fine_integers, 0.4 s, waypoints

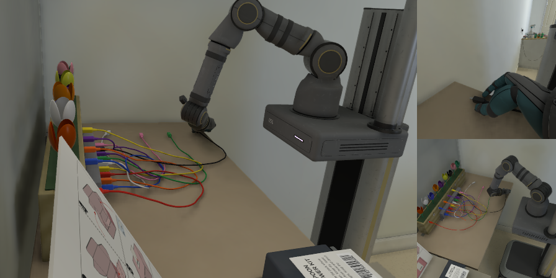R 332 -260 11, 13 -75 -65, -98 -18 0, 10, tips 13 23 105, 13 55 105, 5 37 62. Base. Camera 740 908 413, -34 -88 -33, -94 33 10
33201,-25963,1100,18736,-15678,8674,1018,1324,2334,10485,1297,5542,10525,502,3682,6220,0,0,0

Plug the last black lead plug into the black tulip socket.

33201,-25963,1100,18629,-15713,8688,34,1269,3127,10404,1301,4902,10536,530,3702,6087,-4,2,-1
